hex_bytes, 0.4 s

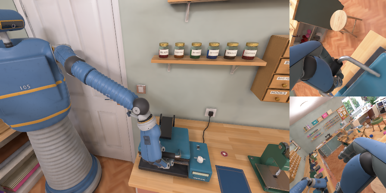R -582 172 305, 76 42 50, 55 -1 -83, 154, tips 26 -17 196, 37 167 199, 7 168 200, -22 168 194. L 75 638 485, 57 76 31, 21 -49 85, 0, tips 26 -69 196, 38 -85 200, 7 -81 197, -22 -97 196. Camera 853, -2 50 87, 100 4 0

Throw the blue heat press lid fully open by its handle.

80C7D57EC8018007FF0008008008008008008008008008008008008006D0B7B5967AF7F0818FFF800800800800800800800800800800800800
